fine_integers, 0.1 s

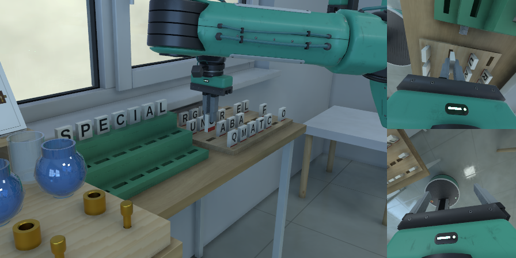R 468 -237 265, 0 0 -100, 0 -100 0, 110. L 512 303 53, 1 0 -100, 97 23 1, 11. Base. Camera -266 1002 369, 73 -60 -32, -63 -78 2
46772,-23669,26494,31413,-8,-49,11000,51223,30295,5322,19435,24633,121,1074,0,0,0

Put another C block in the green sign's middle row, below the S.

46747,-23702,26546,31415,-7,-34,11000,50513,33359,8205,19440,24664,91,0,-1,0,2
